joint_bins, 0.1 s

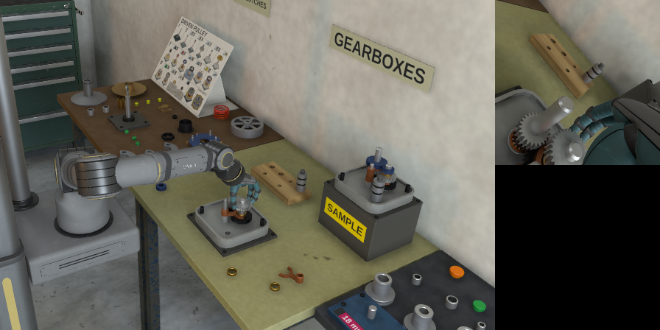R joints 104 64 91 119 -71 41 9, 446 -166 89, 0 2 -100, 99 12 0, 41, tips 13 11 105, 20 65 106, 5 65 105. Torso joints 538. Base. Camera -259 -1198 947, 49 71 -51, 84 -54 6

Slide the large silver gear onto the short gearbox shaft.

127 128 125 128 126 126 129 83 128 128 128 128 128 128 128 128 128 128 128 128 128
